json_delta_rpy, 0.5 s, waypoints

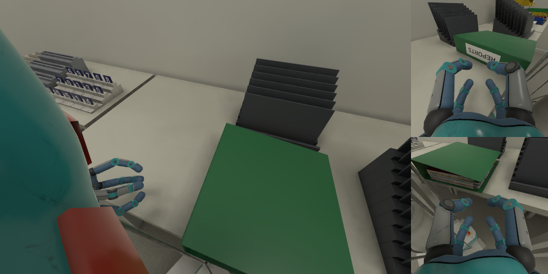R 178 -219 785, 62 71 -34, 36 -64 -68, 40, tips 0 -26 123, 26 0 123, 0 27 123, -27 0 123. L 139 267 810, 89 -42 -19, -18 -69 70, 39, tips 0 27 123, 26 0 123, 0 -26 123, -26 0 123. Base. Head 46 47. Camera 131 57 1112, 48 49 -73, 72 -70 0

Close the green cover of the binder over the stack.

{"done": true}
